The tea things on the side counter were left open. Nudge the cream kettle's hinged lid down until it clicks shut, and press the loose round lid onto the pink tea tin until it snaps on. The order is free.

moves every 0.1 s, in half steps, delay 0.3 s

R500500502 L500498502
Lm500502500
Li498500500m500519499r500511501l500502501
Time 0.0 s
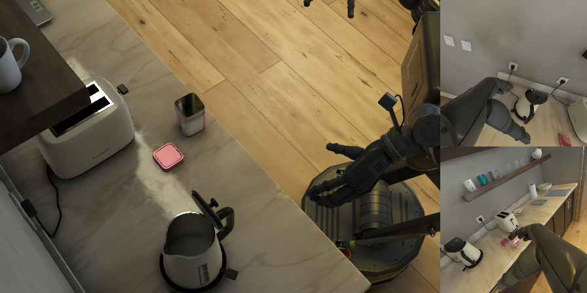C559 R570756508468554422408500539096t515488623i521606624m504606625r487607622l472604602e607769605 L553745382433567532539495592096t515512623i521394624m504394625r487393622l472396602e647758353

Li496500500m500544485r500542494l502524507
Li495500500m502555462r502563467l506554496
R497498504 Lm502541456r503551448l507561468
Li498500500m502518469l505539455
Ll501511465
Lm500501494l500499484
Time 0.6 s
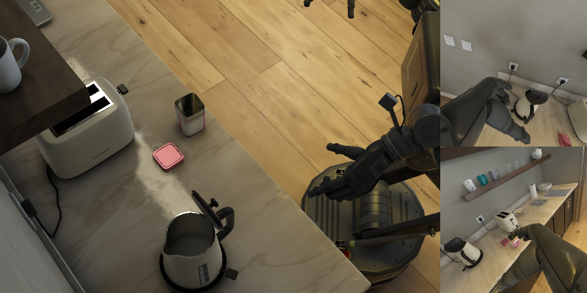C559 R570756508468554422408500539096t515488623i521606624m504606625r487607622l472604602e607769605 L553745382433567532539495592076t515512623i517395624m505447599r488449603l476437606e647758353

Li500501500m500500495r500499495l500499494
L489512504502502502500t500494501i500506501l501500497
L476534505503504507500t500489501i500511501
L470548506504504509500t500488501i500515501
L470548506504504509500t500487500i500514500
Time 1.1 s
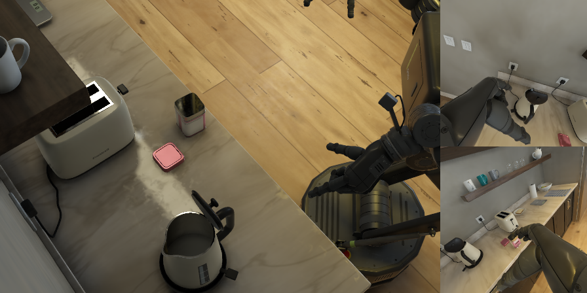C559 R570756509468554422408500539096t515488623i521606624m504606625r487607622l472604602e607769605 L553746383433567533539495592069t515511623i516397624m506457574r490460567l479461561e646759353

L470544506504504509500t500487500i500512500
L472544506504504509500t500489500i500506500
L471544510504504509500t500494500i500504500e384640506
L467548513504506509500t500496500i500504500l500500499e382646524
L464558507506504509500t500490499i500512499m500500498r500500497l500500498e424626533
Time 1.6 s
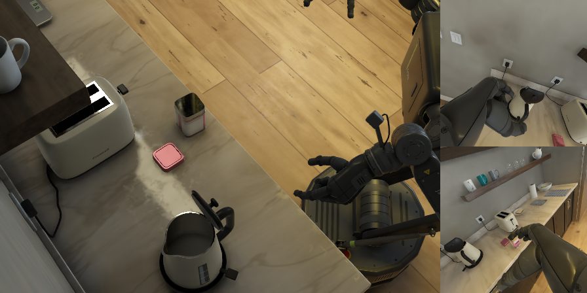C559 R570756508468554422408500539096t515488623i521606624m504606625r487607622l472604602e607769605 L546757384429560537543495590041t515492624i516416625m506457574r490460566l479461560e639774349

L464558507506502509500t500499500i500502500m501500500r500500499l500499500
L455558509503496507500i500496500m500500501l500500501
L443558510498488502500r500500501l500500501
L440544512495480495500e483484503
L447526509492474490500e462464506
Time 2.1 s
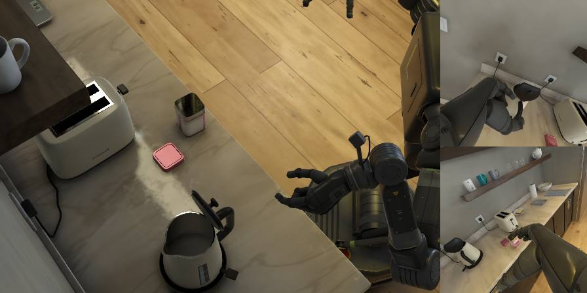C559 R570756508468554422408501539096t515488623i521606624m504606625r487607622l472604602e607770605 L536771386426552543547494588029t515484624i516424625m506457573r490460565l479461559e616807354

L447518507490472488500
L441520508491470484500
L431520508491468486500
L416518501492470490500
L413518494495474495500
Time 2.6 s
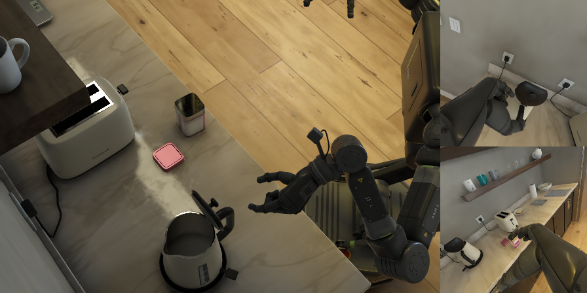C559 R570756508468554422408500539096t515488623i521606624m504606625r487607622l472604602e607769605 L521781387423559524528497596035t515487624i516418625m506457575r490460566l479461560e607806357

L421514487498478498500
L437510481500486498500
L450508475499494494500
L460510469500498492500e488486508
L464508468500500492500
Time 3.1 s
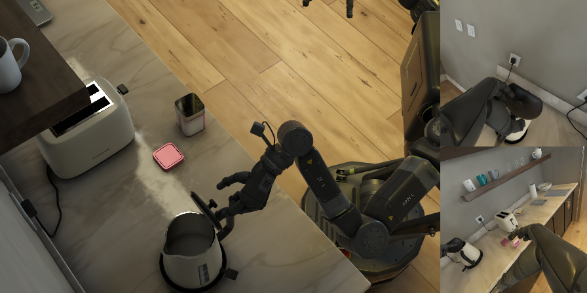C559 R570756509468554422408501539096t515488623i521606624m504606625r487607622l472604602e607769605 L500786385425566503504500600035t515487624i516418625m506457575r490460566l479461560e586806372

L466512468500500492500
L467520475
L470528477
L472534478
L478530479500500500500
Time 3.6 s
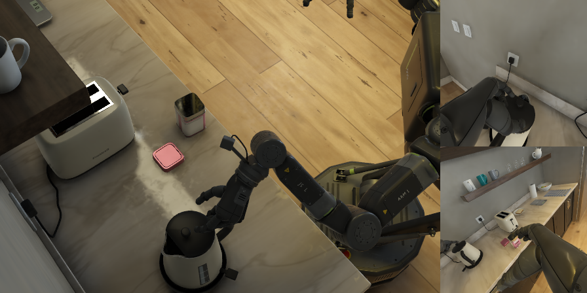C559 R570756509468554422408501539096t515488623i521606624m504606625r487607622l472604602e607769605 L489790376430571502502500600035t515487624i516418625m506457575r490460566l479461560e582803376

L483524484
L488514489
hold
hold
hold
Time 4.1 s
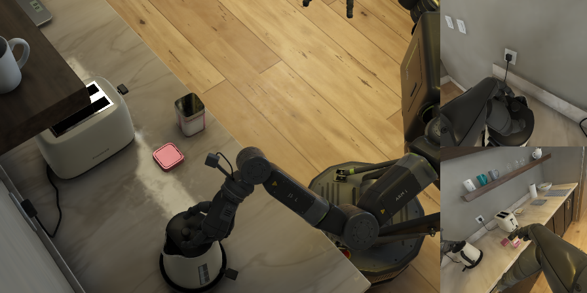C559 R570756509468554422408501539096t515488623i521606624m504606625r487607622l472604602e607769605 L481799371430572502502500600035t515487624i516418625m506457575r490460566l479461560e581806378

hold
hold
L505494503
hold
hold
hold
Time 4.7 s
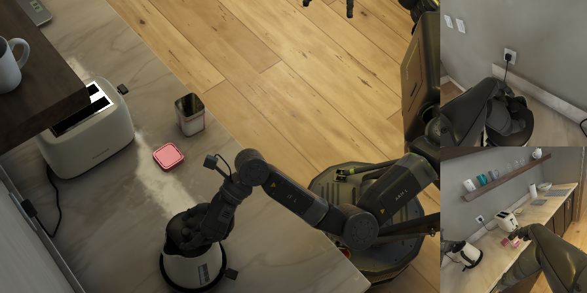C559 R570756509468554422408501539096t515488623i521606624m504606625r487607622l472604602e607769605 L481799371430572502502500600035t515487624i516418625m506457575r490460566l479461560e581806378

L504506501
L504516501
L502520500
L502520500
L502520502
L502526502t497500500i499500500
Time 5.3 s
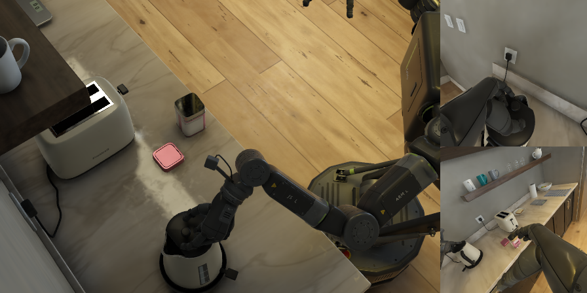C559 R570756509468554422408501539096t515488623i521606624m504606625r487607622l472604602e607769605 L482800371430572502502500600035t515487624i516418625m506457575r490460566l479461560e582807377

L500532500t495501500
L498538500t493501500
L496534499t491501500i497501500
Lt489501500
Lt488501500
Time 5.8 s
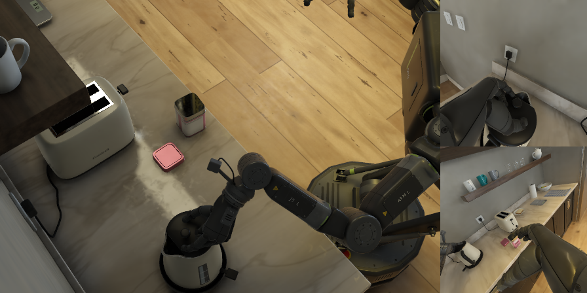C559 R570756509468554422408500539096t515488623i521606624m504606625r487607622l472604602e607769605 L482803371429570502503500600035t521487624i517418625m506457575r490460566l479461560e583809376

Lt486501500i496502501
L494528501t485505499i496498500
L494510501t483511499i494491500
L493484503t482519498i494483499
L494450509499504494500t483527495i495478497
L495424523498508498500t489526492i501482496
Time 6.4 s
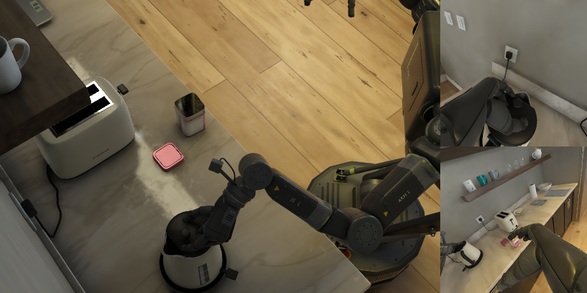C559 R570756509468554422408500539096t515488623i521606624m504606625r487607622l472604602e607770605 L482803371428569501502500600035t521487625i517418626m506457575r490460566l479461560e583809376

L492430558498516498500t506511498i504492498
L486456587497524495500t511500502i504498500
L478472604497530495500t510494504
L476480603499530496500t505496502
L476482603499530496500e476484538
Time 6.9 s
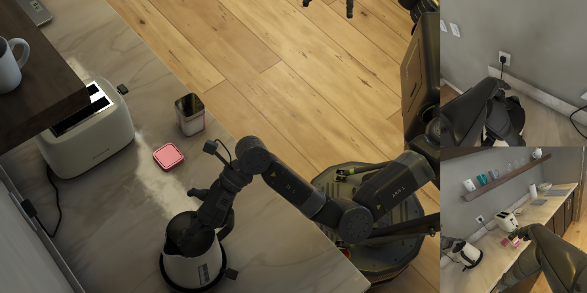C559 R570756508468554422408501539096t515488623i521606624m504606625r487607622l472604602e607769605 L480790379432573507511500599077t507517620i514393623m506457575r490460566l479461560e578803381

L479490602496530497500
L481516592496528497500
L483548580499524496500
L485570570498522498500
L486580567498520498500
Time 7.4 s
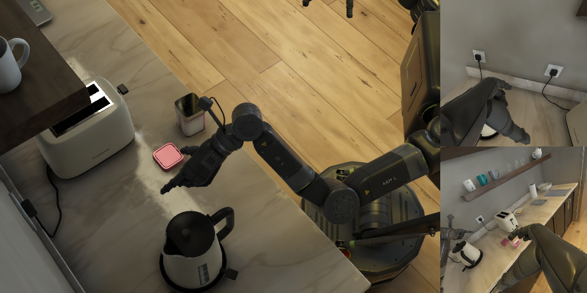C559 R570756509468554422408501539096t515488623i521606624m504606625r487607622l472604602e607769605 L473787407439576523538502593072t515512623i515394623m506457575r490460566l479461560e570799391

L486582565500518498500
L486582565500518498500e503536517
L487582563498520498500e503532517
L486582565498520498500e501532523
L484582564498518498500
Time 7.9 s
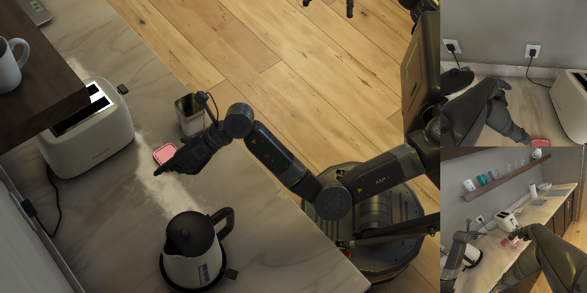C559 R570756509468554422408501539096t515488623i521606624m504606625r487607622l472604602e608769605 L469807426446578533554502584072t515512623i515394623m506457575r490460566l479461560e569809398

L485584562499518496500
L488582559498520498500
L489582553498518498500
L491572543498516498500
L493562533500514498500
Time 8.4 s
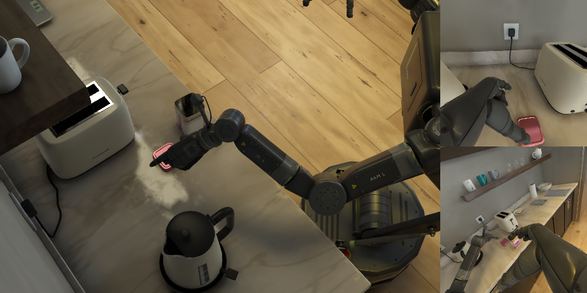C559 R570756509468554422408501539096t515488623i521606624m504606625r487607622l472604602e608769605 L465830443456580541569501573072t515512623i515394623m506457575r490460566l479461560e569817405

L497550524500510500500
L498538518500506500500
L498518508500504500500
hold
hold
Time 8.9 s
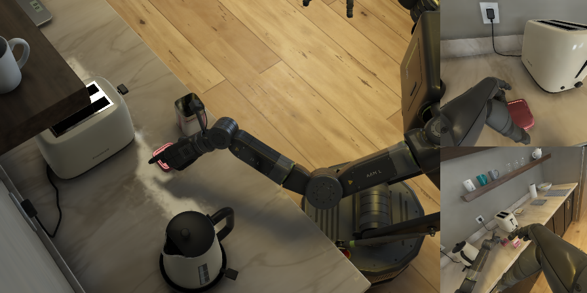C559 R570756509468554422408501539096t515488623i521606624m504606625r487607622l472604602e608769605 L463848454463581545577500563072t515512623i515394623m506457575r490460566l479461560e570823411

hold
hold
hold
L503498496
hold
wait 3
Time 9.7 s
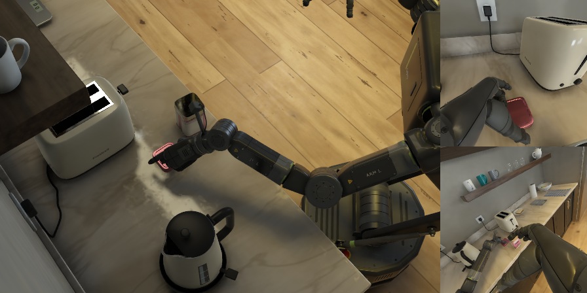C559 R570756509468554422408501539096t515488623i521606624m504606625r487607622l472604602e608769605 L462849454463581546578500562072t515512623i515394623m506457575r490460566l479461560e570824412

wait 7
L500516500e500500500
L502534500
L502536500
L502528500
L502514500
hold
hold
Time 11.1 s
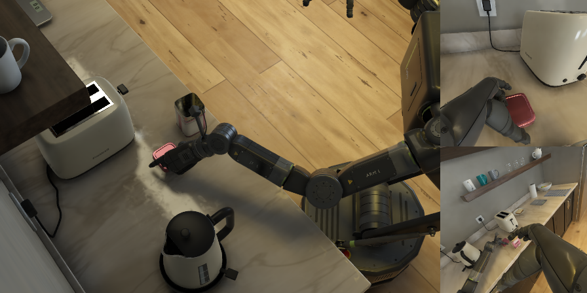C559 R570756509468554422408501539096t515488623i521606624m504606625r487607622l472604602e608769605 L462855454463581546578500562072t515512623i515394623m506457575r490460566l479461560e571825413

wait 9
Lt500491502i500510502
Lt500485502i500516502
L502496498t500491502i500510502m500500499
Lt500499500i500501500m500500499
Lt500496501i500505501
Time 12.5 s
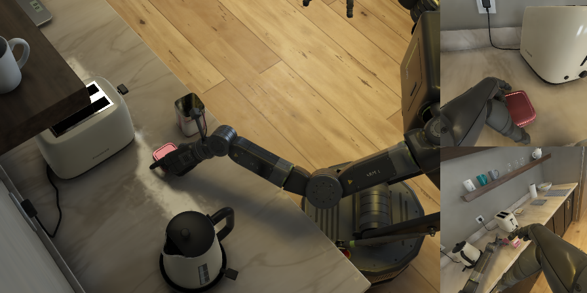C559 R570756509468554422408501539096t515488623i521606624m504606625r487607622l472604602e608769605 L462857454463581546578500562069t515511623i515396624m506457575r490460566l479461560e571826413

Lt501482501i501520500m500500498r500500498l500500498
Lt501468499i502533498m500500497r500500497l501500497
Lt501463498i502536496m500500497
Lt501464497m500500497r500500497l501499497
Lm500500497r500500497
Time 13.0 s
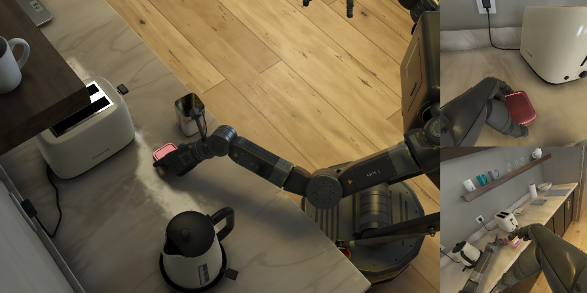C559 R570756509468554422408501539096t515488623i521606624m504606625r487607622l472604602e608769605 L462857454463581546578500562053t515500625i515409626m506456573r490460565l479461559e571826413

Li503535496m500500497l500500498
Lm500500497r500500497l500500498
hold
Lm500500497r500499497l500499498
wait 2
L502490498m500499498r499499499l500499498
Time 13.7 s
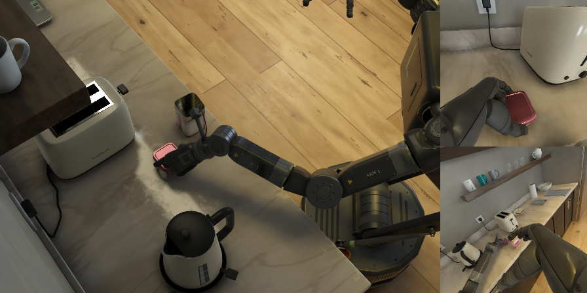C559 R570756509468554422408501539096t515488623i521606624m504606625r487607622l472604602e608769605 L462857454463581546578500562051t515499625i515409626m506456566r491460559l479460554e571826413

L502470498
L502442500
L502416500r500499499
L502400498
L500392498e481452494
L505396503e482452496
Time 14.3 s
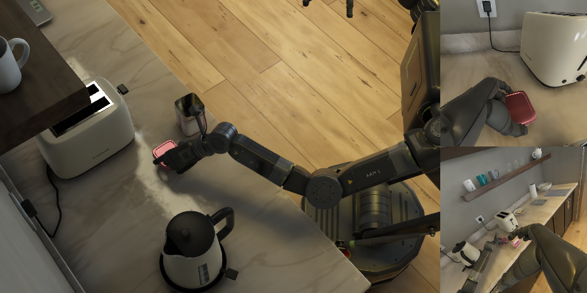C559 R570756509468554422408501539096t515488623i521606624m504606625r487607622l472604602e608769605 L463851454463581546578500562052t515499625i515409626m506455563r490458557l478459551e570824412

L522410521504504503500e491470494
L537434538507508504500
L545464546507510506500
L545484546507510506500
L539494539507510504500
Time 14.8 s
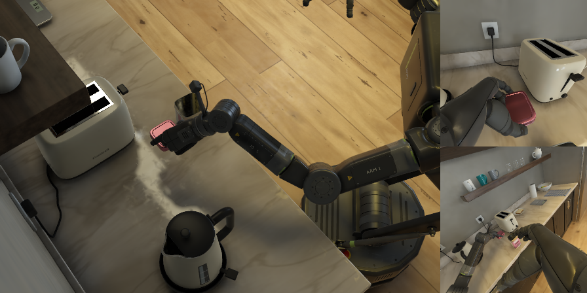C559 R570756509468554422408501539096t515488623i521606624m504606625r487607622l472604602e607769605 L464825456463580547579500562052t515499625i515409626m506455563r490458556l478459551e567814411

L529496529505508503500
L516498513
hold
hold
L505502517503500496500
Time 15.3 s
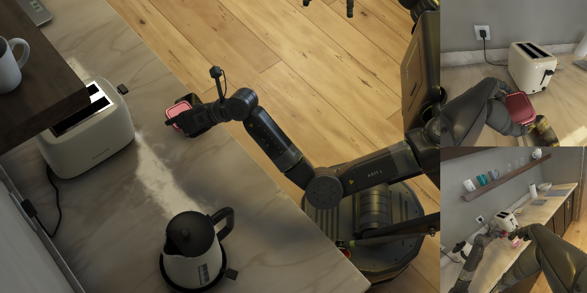C559 R570756509468554422408501539096t515488623i521606624m504606625r487607622l472604602e608769605 L475820468464576555584500555052t515499625i515409626m506455563r490458556l478459551e569819409

L509506537506502491500
L510510549508502489500
L510512551508502491500
L510516541509500494500
L509518524509500496500
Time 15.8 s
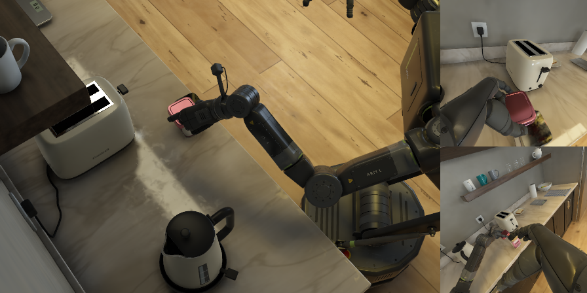C559 R570756509468554422408501539096t515488623i521606624m504606625r487607622l472604602e608769605 L476822473468575557584495554052t515499625i515409626m506455563r490458556l478459551e568819414

L506516511e502506500
L503512507
L502510502
L504508503
L504504503
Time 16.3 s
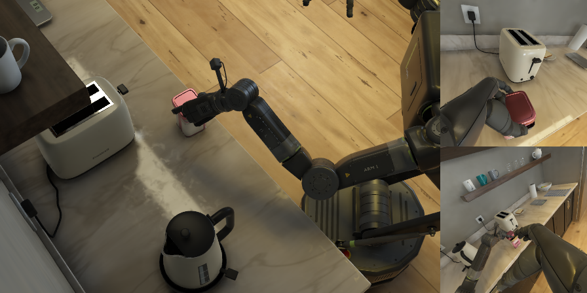C559 R570756509468554422408501539096t515488623i521606624m504606625r487607622l472604602e608769605 L477826481471573562584488553052t515499625i515409626m506455563r490458556l478459551e568821417

L503500505
L505500507
L504498509
L504498509498500500500
L504496509496500501500
